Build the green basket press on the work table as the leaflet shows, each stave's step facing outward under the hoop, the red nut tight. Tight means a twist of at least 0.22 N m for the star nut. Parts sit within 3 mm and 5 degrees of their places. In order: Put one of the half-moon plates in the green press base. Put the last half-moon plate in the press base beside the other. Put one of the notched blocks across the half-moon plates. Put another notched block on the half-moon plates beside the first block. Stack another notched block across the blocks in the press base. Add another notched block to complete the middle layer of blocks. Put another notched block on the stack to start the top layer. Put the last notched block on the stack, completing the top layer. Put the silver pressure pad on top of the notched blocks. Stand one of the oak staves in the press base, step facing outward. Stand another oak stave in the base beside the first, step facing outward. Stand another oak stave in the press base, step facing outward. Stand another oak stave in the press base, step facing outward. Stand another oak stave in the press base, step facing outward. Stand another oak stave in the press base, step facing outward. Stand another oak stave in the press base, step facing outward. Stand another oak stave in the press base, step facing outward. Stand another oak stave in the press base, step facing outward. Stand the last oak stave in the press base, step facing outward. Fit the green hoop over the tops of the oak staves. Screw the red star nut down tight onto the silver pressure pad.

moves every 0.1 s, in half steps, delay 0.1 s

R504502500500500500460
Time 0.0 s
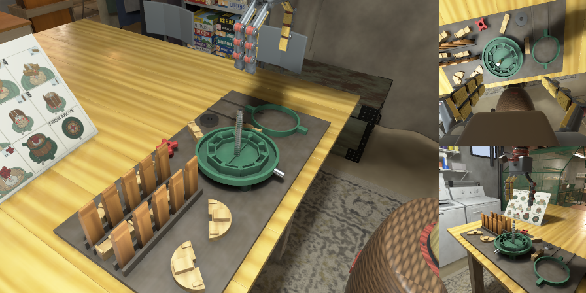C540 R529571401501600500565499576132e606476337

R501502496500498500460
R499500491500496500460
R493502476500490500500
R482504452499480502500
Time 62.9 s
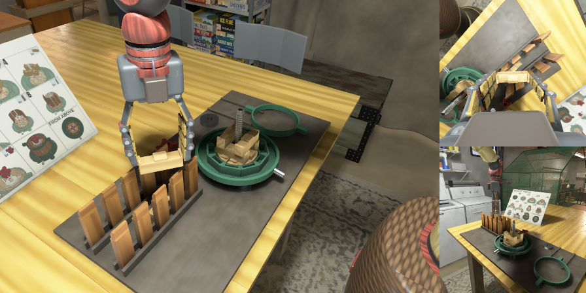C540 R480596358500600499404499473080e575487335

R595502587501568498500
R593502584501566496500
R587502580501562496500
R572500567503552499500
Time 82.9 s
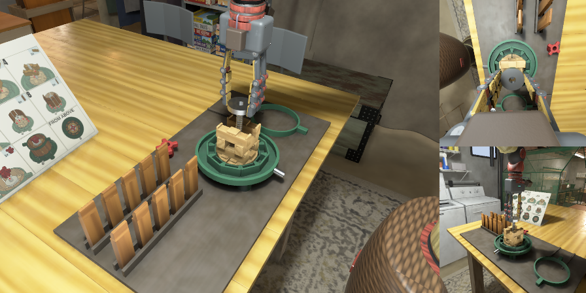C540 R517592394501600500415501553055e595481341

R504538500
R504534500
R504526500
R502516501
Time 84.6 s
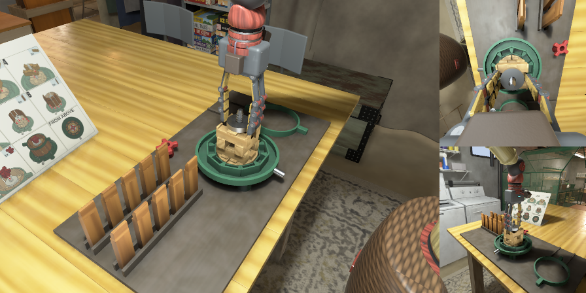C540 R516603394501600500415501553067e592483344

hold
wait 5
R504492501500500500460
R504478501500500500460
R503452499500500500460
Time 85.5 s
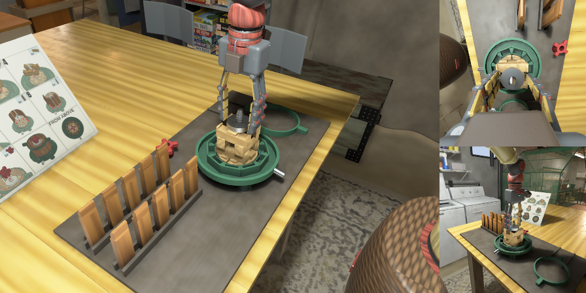C540 R516602395501600500415501553068e592483343

R499434497
R482440491500500500462
R462460483
R426482470
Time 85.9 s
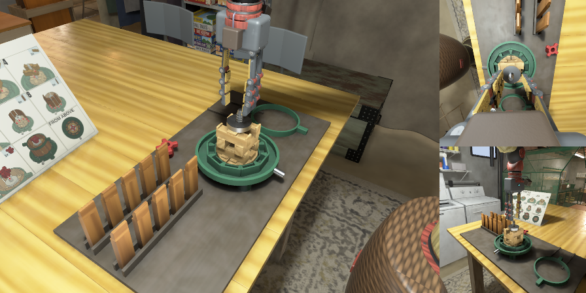C540 R514589393501600500416501554041e595481341

R399496462
R385504454
R384504452499500502500
R399504456
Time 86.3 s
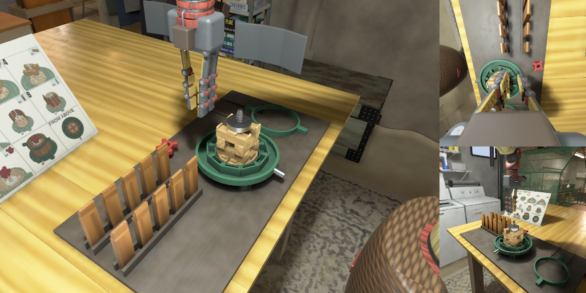C540 R491588385502600500416502554024e582485342

R419510466
R448532479
R474556490
R491562494
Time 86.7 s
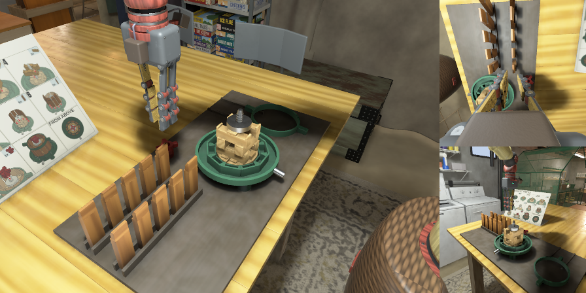C540 R475593378502600500416502554024e569491343

R501556498
R504538500
R504520500
hold
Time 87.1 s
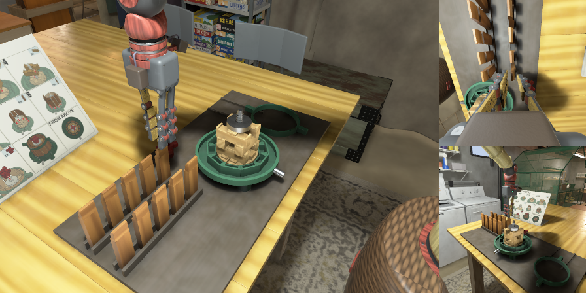C540 R474603378501600500416501554024e565494344

R504502501
hold
hold
R503506499
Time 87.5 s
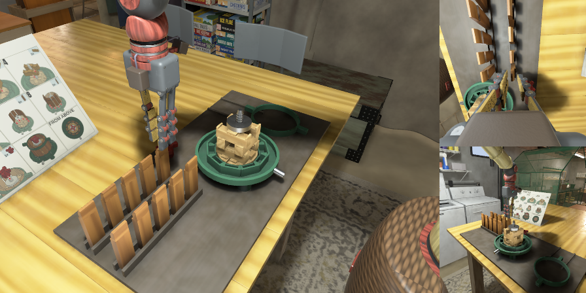C540 R474603378501600500416501554024e565494344

R503514499500502500500
R503528499
R503536499500500500476
R504530500
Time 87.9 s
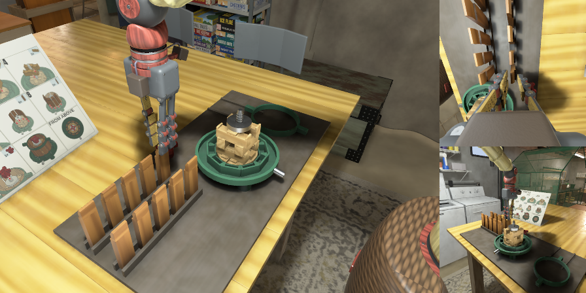C540 R474607378501600500416501554024e563495345

R504518501
hold
hold
hold
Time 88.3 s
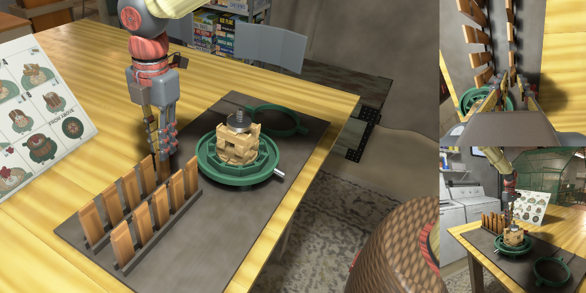C540 R474611378501600500416501554020e562497345

hold
hold
hold
R503494499
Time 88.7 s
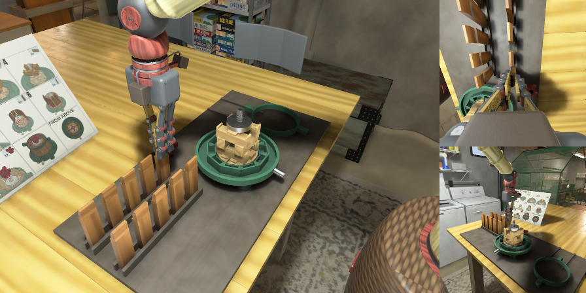C540 R474611378501600500416501554009e562497345

R504482500
R506454502499502502500
R512426507500506500500
R529400518500520500500
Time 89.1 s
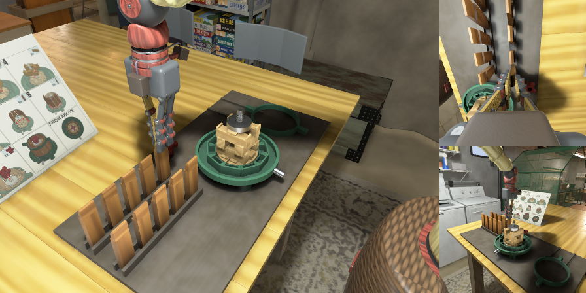C540 R474604378501600500417501555009e564495344

R551390533500536500500
R578388553500556500500
R600396568498572499500
R612426577499582497500
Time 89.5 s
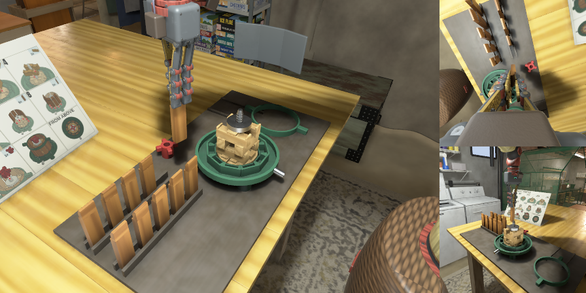C540 R487580387500600500439500579009e577486343

R613456579499584497500
R607482577499582497500
R601500570501576496500
R585526557501562496500
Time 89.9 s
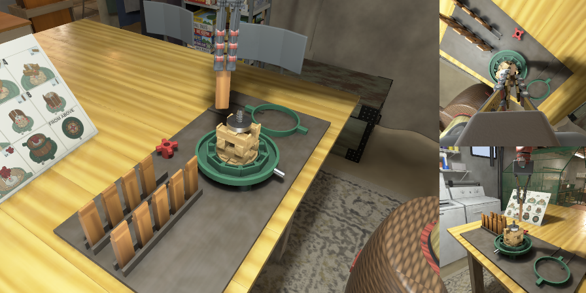C540 R510571403499600499495501600009e592481344

R563548542501546498500
R539570526501528498500
R519582512501514498500
R507574503
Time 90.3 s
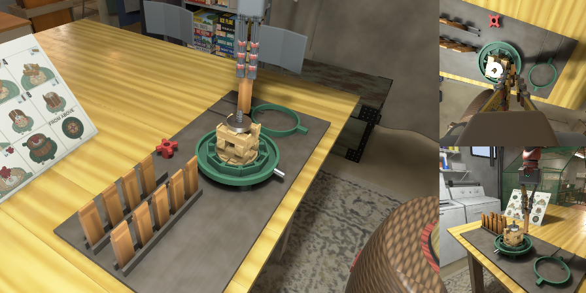C540 R521583411500600499525501597009e596481346

R504558500
R504534500
R504516500
R504504500
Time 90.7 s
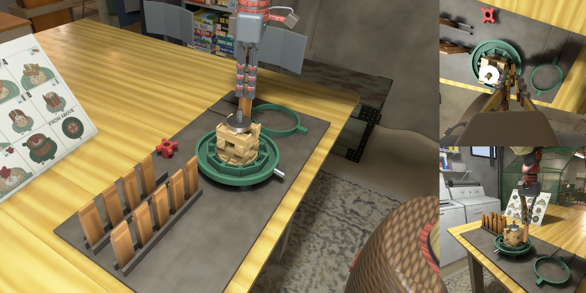C540 R521593411501600499526500597009e593483348

hold
hold
hold
R501504496
R501506492
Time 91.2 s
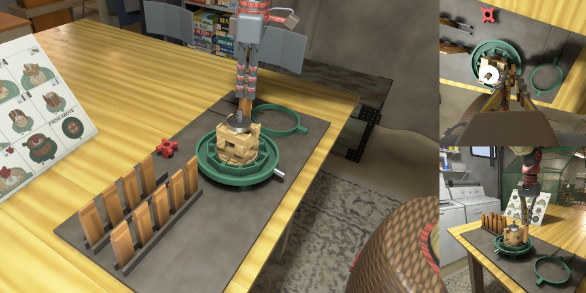C540 R521594411501600499526500597009e593483348

R501514492502502501500
R501520492
R502524494500500500500
R503522499
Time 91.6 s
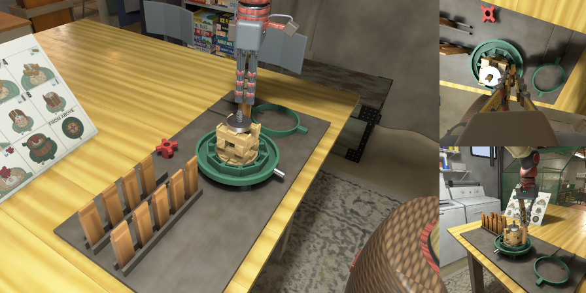C540 R521597409501600500527500596009e593483348

R502516501
R504508501
hold
hold
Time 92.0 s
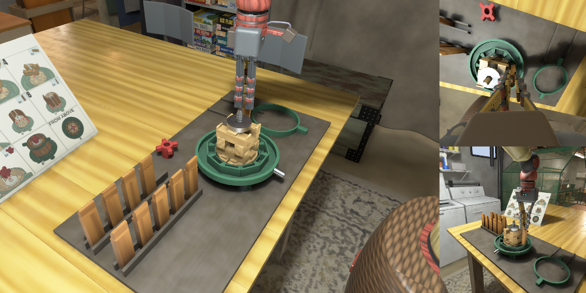C540 R521600409501600500526500596009e592484349

R503502499
R503504499
R503510499
R503512499
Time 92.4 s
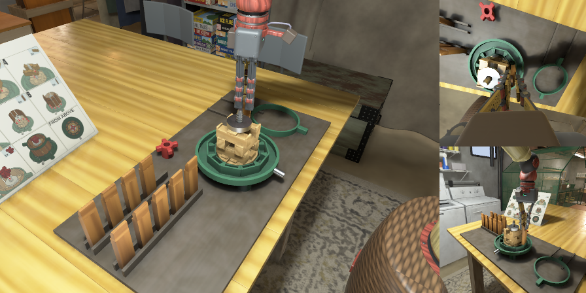C540 R521600409501600500526500596009e592484349

R504510501
R504506501500500500513
hold
hold
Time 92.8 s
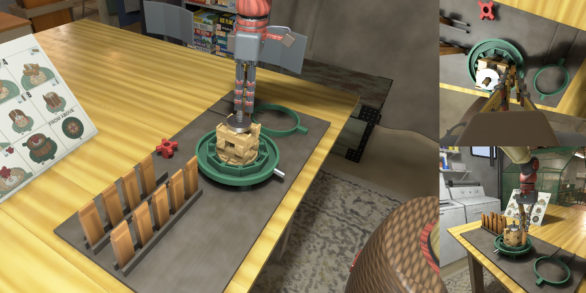C540 R521602409501600500526500596009e591485349

hold
hold
hold
hold
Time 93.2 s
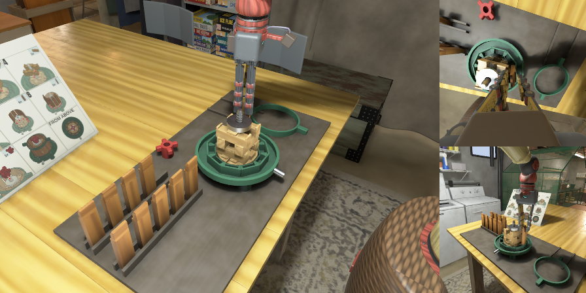C540 R521602409501600500526500596022e591485349

hold
R503492499
R503478499
R501454498500502500503
R497438492500506500500
R477446476500522500500
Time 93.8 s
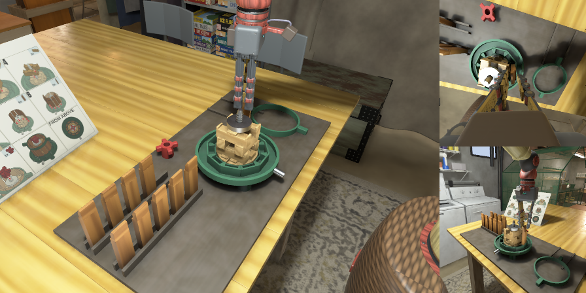C540 R521597409501600500527500596022e593483348

R456468459500542500500
R427488439498564499500
R411498421498582499500
R402502411500590500500
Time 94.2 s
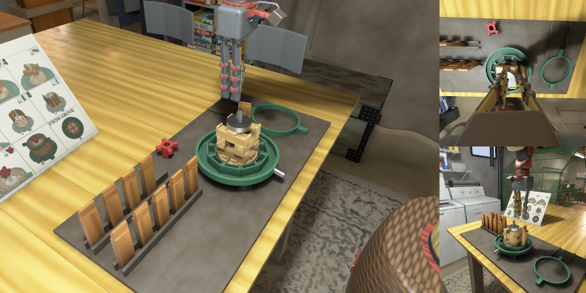C540 R513588403501600501548499588025e590483345

R401502409499592502500
R401500409499594504500
R400500411499594504500
R402500411499592502500
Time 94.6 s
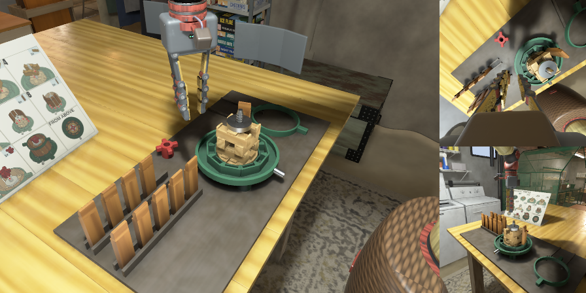C540 R488588381502600501595498530025e579486342

R405502415499590502500
R416504424499578504500
R434510439499562504500
R459530462499542504500
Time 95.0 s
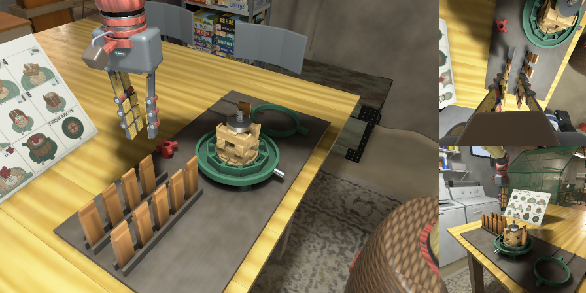C540 R467588363502600501594498466025e565492337

R480552479499524504500
R494562493499512502500
R501556498
R504540500
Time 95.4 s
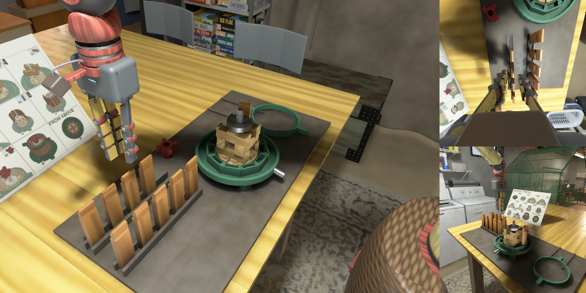C540 R461596357501600501584499446025e558496336

R504520500
R504506501
hold
hold
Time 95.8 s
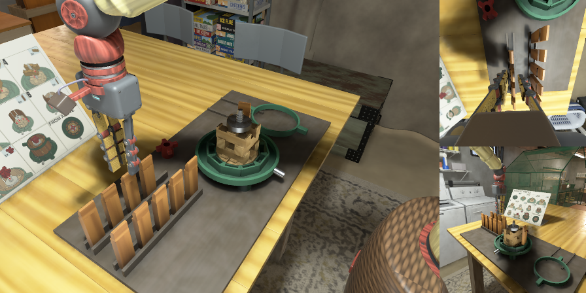C540 R461603357501600500584499446025e557498337

hold
R503506499
R503514499
R503528499
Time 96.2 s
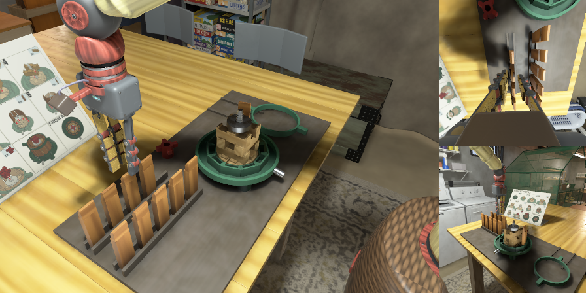C540 R461604357501600500584499446025e557498337

R503536499499500502475
R504530500
R504516501
R504506501
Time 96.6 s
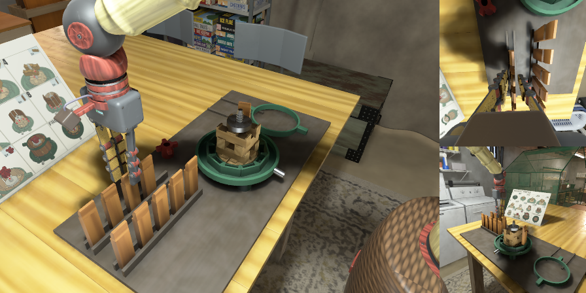C540 R460610357500600500584500446025e555500337

R504502500
hold
hold
hold
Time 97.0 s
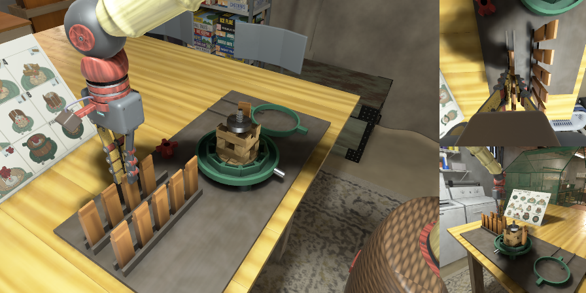C540 R461611357500600500584500446010e555500337

hold
R504494501
R504484501
R504456500
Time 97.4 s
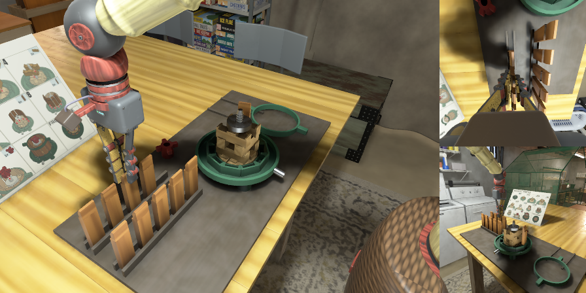C540 R460610357500600500584500446009e555500337

R504430500
R504406500
R506394502
R513394511501502498500
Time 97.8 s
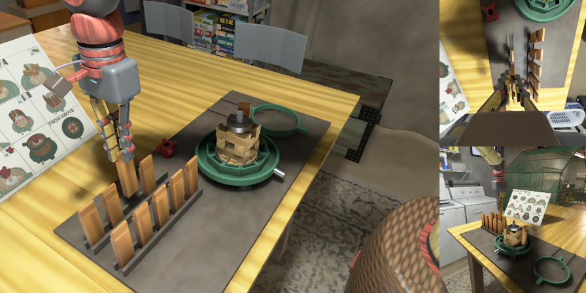C540 R461593357500600500584500446009e559495336

R526406526501508498500
R547434549500516500500
R567462570500522500500
R583484585500528500500
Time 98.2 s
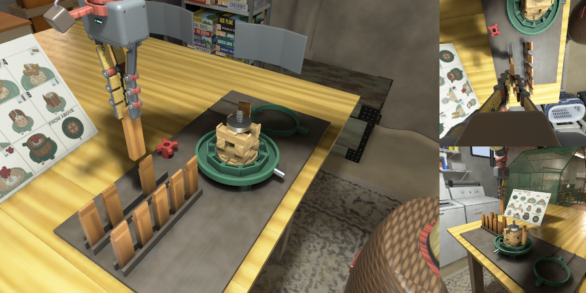C540 R468576365500600501579500439009e567490337

R590494592501530498500
R593502595501532498500
R592502595503532499500
R592502595503532499500
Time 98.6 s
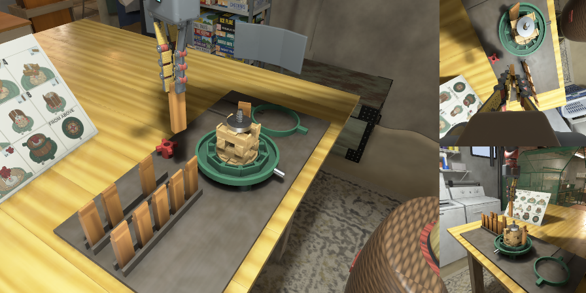C540 R486574385500600500563500422009e579485341

R590502592503532499500
R583502585503528499500
R572504574503524497500
R553516556501518496500
